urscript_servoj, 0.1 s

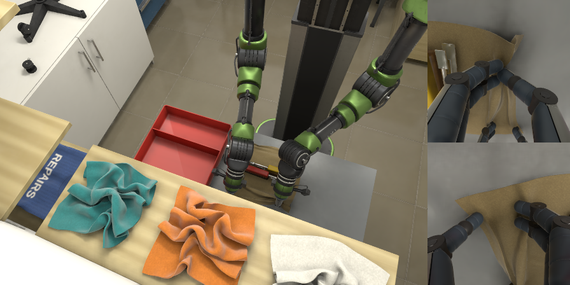R joints -13 -2 86 -12 -45 -162, 502 -143 17, 0 0 -100, -100 1 0, 39, tips 0 -28 145, 12 27 147, -12 27 147. L joints -31 0 88 -23 -55 -142, 475 24 46, -2 0 -100, 100 -1 -2, 0, tips 0 7 146, 12 -3 148, -12 -5 148. Torso joints 751. Base. Camera 891 22 1183, -42 -24 -88, -37 93 -8
servoj([-0.2191, -0.0389, 1.4970, -0.2026, -0.7832, -2.8215]) # right
rq_move(177) # right
set_thumb([0.000, -0.028, 0.145]) # right
set_index([0.012, 0.027, 0.147]) # right
set_middle([-0.012, 0.027, 0.147]) # right
servoj([-0.5400, 0.0076, 1.5326, -0.3999, -0.9677, -2.4750]) # left
rq_move(255) # left
set_thumb([0.000, 0.007, 0.146]) # left
set_index([0.012, -0.003, 0.148]) # left
set_middle([-0.012, -0.005, 0.148]) # left
set_torso([0.751])
set_base([0.000, 0.000, 0.0000])

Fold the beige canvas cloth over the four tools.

servoj([-0.2213, -0.0452, 1.4969, -0.2060, -0.7771, -2.8167]) # right
rq_move(195) # right
set_thumb([0.000, -0.021, 0.143]) # right
set_index([0.012, 0.021, 0.145]) # right
set_middle([-0.012, 0.021, 0.145]) # right
servoj([-0.5399, 0.0079, 1.5330, -0.3996, -0.9685, -2.4755]) # left
set_thumb([0.000, -0.005, 0.141]) # left
set_index([0.012, 0.006, 0.144]) # left
set_middle([-0.012, 0.005, 0.144]) # left
set_base([0.000, 0.000, 0.0001])
